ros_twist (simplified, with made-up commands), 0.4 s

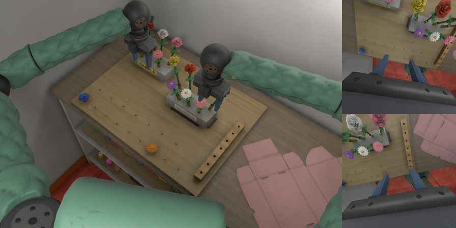R 662 18 1134, 1 -1 -100, -36 -93 0, 55. L 771 298 1133, 1 -1 -100, -36 -93 0, 55. Base. Camera 6 -60 2017, 54 17 -83, 31 -95 0

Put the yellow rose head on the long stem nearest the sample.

right_twist: {linear: {x: 0.001, y: 0.001, z: -0.002}, angular: {x: 0.00, y: 0.00, z: 0.00}}
right_gripper: {position: 0.055}
left_twist: {linear: {x: 0.000, y: -0.001, z: -0.001}, angular: {x: 0.00, y: 0.00, z: 0.00}}
left_gripper: {position: 0.055}
cmd_vel: {linear: {x: 0.000, y: 0.000}, angular: {z: 0.002}}
